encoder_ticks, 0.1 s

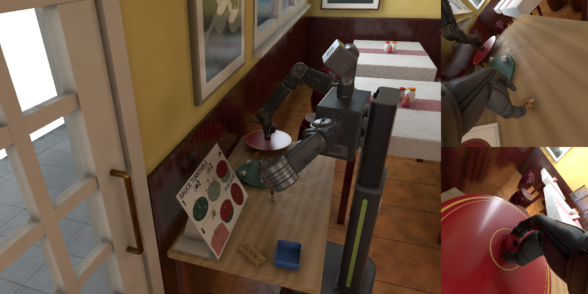R joints 105 30 -147 94 -100 72 -27, 507 -311 56, 0 0 -100, 3 -100 0, 31, tips 12 17 104, 20 60 105, 5 61 105, -9 36 47, -18 35 43. L joints 81 83 -124 140 69 -30 -22, 269 191 63, -1 0 -100, -23 97 0, 24, tips 12 -14 105, 13 -65 105, 5 -37 62, -8 -34 56, -18 -33 50. Torso joints 683. Base. Camera -182 1426 994, 44 -76 -47, -87 -49 -3
3239,2388,378,3114,913,2868,1736,31,12,17,104,20,60,105,5,61,105,-9,36,47,-18,35,43,2974,2990,641,3640,2832,1709,1802,24,12,-14,105,13,-65,105,5,-37,62,-8,-34,56,-18,-33,50,683,0,0,2048

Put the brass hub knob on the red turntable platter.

3246,2383,382,3127,918,2878,1746,16,13,39,97,18,49,102,4,49,101,-9,36,47,-18,35,43,2974,2991,641,3640,2832,1709,1802,24,12,-14,105,13,-65,105,5,-37,62,-8,-34,56,-18,-33,49,683,0,0,2048
